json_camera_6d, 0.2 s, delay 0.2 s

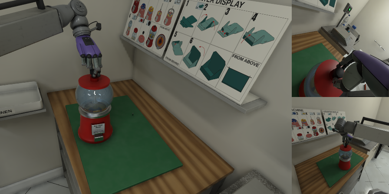R -204 -100 745, -12 85 51, 62 46 -63, 30, tips 16 23 122, 25 68 123, 6 68 123, -8 28 65, -17 31 57. Base. Camera 646, 12 -85 -51
{"arm": {"position": [-0.204, -0.100, 0.745], "rotation": [0.773, -0.247, 0.585, 0.624, 0.463, -0.629], "gripper": 0.030, "thumb": [0.016, 0.023, 0.122], "index": [0.025, 0.068, 0.123], "middle": [0.006, 0.068, 0.123], "ring": [-0.008, 0.028, 0.065], "little": [-0.017, 0.031, 0.057]}, "base": [0.000, 0.000, 0.000]}

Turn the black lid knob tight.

{"arm": {"position": [-0.204, -0.101, 0.745], "rotation": [0.434, -0.419, 0.797, 0.893, 0.316, -0.320], "gripper": 0.038, "thumb": [0.016, 0.020, 0.122], "index": [0.024, 0.072, 0.123], "middle": [0.006, 0.073, 0.123], "ring": [-0.008, 0.028, 0.066], "little": [-0.016, 0.031, 0.058]}, "base": [0.000, 0.000, 0.000]}
